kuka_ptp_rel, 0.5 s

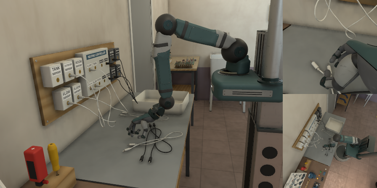R joints -20 61 124 -53 47, 505 199 47, 15 52 -84, 96 -27 0, 13, tips 17 27 107, 17 67 108, 6 43 74. Torso joints 757. Base. Camera 173 1136 566, 28 -92 -28, -96 -28 -5

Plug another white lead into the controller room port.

PTP_REL {A1 -2.69, A2 7.20, A3 -11.15, A4 4.04, A5 0.10}
GRIP(16.4)
SET_thumb({thumb_x 0.0, thumb_y -1.2, thumb_z 0.0})
SET_index({index_x 0.0, index_y 0.9, index_z 0.0})
